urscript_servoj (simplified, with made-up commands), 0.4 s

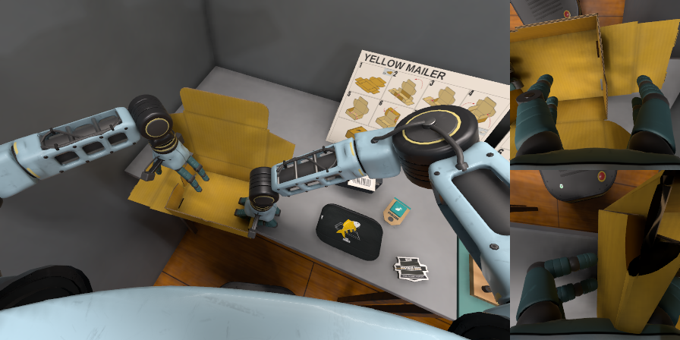R joints 79 3 -127 89 76 -50 15, 350 18 795, 1 4 -100, 18 98 4, 8, tips 19 -4 107, 19 19 107, -19 19 107, -19 -4 105. L joints 50 59 -68 111 67 -85 -59, 414 242 912, -1 0 -100, 32 95 -1, 112, tips 18 66 132, 19 -66 131, -19 -66 131, -19 67 131. Torso joints 783. Base. Head 6 59. Camera 116 5 1468, 51 5 -86, 10 -100 0
right: servoj([1.3849, 0.0549, -2.2237, 1.5535, 1.3314, -0.8792, 0.2577])
right: rq_move(238)
right: set_thumb([0.019, -0.004, 0.107])
right: set_index([0.019, 0.019, 0.107])
right: set_middle([-0.019, 0.019, 0.107])
right: set_ring([-0.019, -0.004, 0.105])
left: servoj([0.8679, 1.0229, -1.1948, 1.9360, 1.1714, -1.4786, -1.0357])
left: rq_move(0)
left: set_thumb([0.018, 0.066, 0.132])
left: set_index([0.019, -0.066, 0.131])
left: set_middle([-0.019, -0.066, 0.131])
left: set_ring([-0.019, 0.067, 0.131])
set_torso([0.783])
set_base([0.000, 0.000, 0.0000])
set_head([0.1000, 1.0305])

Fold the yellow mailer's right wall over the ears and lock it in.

right: servoj([1.3841, 0.0565, -2.2207, 1.5531, 1.3299, -0.8785, 0.2559])
right: rq_move(243)
right: set_index([0.019, 0.017, 0.107])
right: set_middle([-0.019, 0.018, 0.107])
right: set_ring([-0.019, -0.003, 0.105])
left: servoj([0.8709, 1.0225, -1.1929, 1.9340, 1.1753, -1.4818, -1.0381])
left: rq_move(1)
left: set_thumb([0.018, 0.065, 0.131])
left: set_index([0.019, -0.065, 0.131])
set_torso([0.782])
set_base([0.000, 0.000, 0.0003])
set_head([0.1029, 1.0294])
